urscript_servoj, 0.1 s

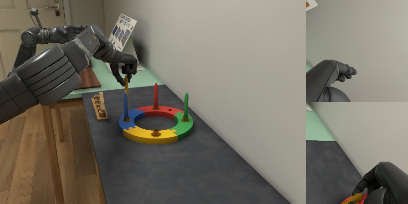R joints 146 36 -106 100 81 -55 52, 640 -86 931, 21 8 -97, 92 32 23, 2, tips 15 35 124, 16 59 124, 7 45 63, -10 43 56, -22 41 51. L joints 66 45 -1 121 70 -55 99, 569 203 1072, 29 -95 9, -96 -29 -1, 96, tips 15 12 123, 21 -106 124, 4 -106 125, -13 -107 122, -28 -104 102. Torso joints 79. Camera 243 -996 1255, 45 81 -38, 87 -49 0
servoj([2.5465, 0.6361, -1.8552, 1.7409, 1.4211, -0.9569, 0.9133]) # right
rq_move(251) # right
set_thumb([0.015, 0.035, 0.124]) # right
set_index([0.016, 0.059, 0.124]) # right
set_middle([0.007, 0.045, 0.063]) # right
set_ring([-0.010, 0.043, 0.056]) # right
set_little([-0.022, 0.041, 0.051]) # right
servoj([1.1552, 0.7907, -0.0145, 2.1065, 1.2201, -0.9661, 1.7293]) # left
rq_move(0) # left
set_thumb([0.015, 0.012, 0.123]) # left
set_index([0.021, -0.106, 0.124]) # left
set_middle([0.004, -0.106, 0.125]) # left
set_ring([-0.013, -0.107, 0.122]) # left
set_little([-0.028, -0.104, 0.102]) # left
set_torso([0.079])

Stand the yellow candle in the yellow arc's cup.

servoj([2.5680, 0.7508, -1.8822, 1.7474, 1.4329, -0.9885, 0.8582]) # right
rq_move(255) # right
set_thumb([0.015, 0.042, 0.122]) # right
set_index([0.017, 0.053, 0.122]) # right
set_middle([0.007, 0.045, 0.064]) # right
set_ring([-0.010, 0.043, 0.055]) # right
set_little([-0.021, 0.041, 0.051]) # right
servoj([1.1535, 0.7903, -0.0146, 2.1066, 1.2194, -0.9649, 1.7286]) # left
